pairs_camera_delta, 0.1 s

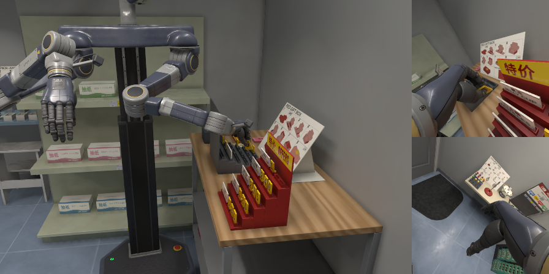R -367 -22 865, -1 94 35, 25 34 -90, 96, tips 15 -12 123, 21 106 124, 4 106 125, -13 107 122, -28 104 102. L 161 20 1281, 38 71 59, -30 70 -65, 0, tips 15 -39 124, 24 -55 125, 6 -55 125, -10 -43 56, -22 -42 51. Base. Camera 700, 1 -94 -35

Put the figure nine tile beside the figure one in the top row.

R: position x=+0 y=+0 z=+0 rotation rx=-0.1 ry=+0.0 rz=+0.0 | L: position x=-4 y=+10 z=-52 rotation rx=+2.5 ry=+11.8 rz=+4.8 grip=-1 thumb thumb_x=+2 thumb_y=-11 thumb_z=-4 index index_x=-1 index_y=+7 index_z=-3 middle middle_x=+0 middle_y=+6 middle_z=-3 ring ring_x=+0 ring_y=+1 ring_z=+0 little little_x=+0 little_y=+0 little_z=+0 | base forward=+0 left=+0 turn_left=+0.0
